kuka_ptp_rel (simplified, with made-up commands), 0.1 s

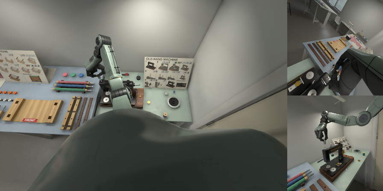R joints 2 41 71 37 -107 -75, 690 98 312, -2 -3 -100, 6 100 -3, 9, tips 23 35 130, 24 72 131, 8 54 76, -13 51 68. Torso joints 821. Base. Camera 89 -23 982, 43 -17 -88, -36 -93 0

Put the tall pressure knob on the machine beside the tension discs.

PTP_REL {A1 0.12, A2 -0.27, A3 -0.57, A4 0.51, A5 0.63, A6 -0.92}
GRIP(0.0)
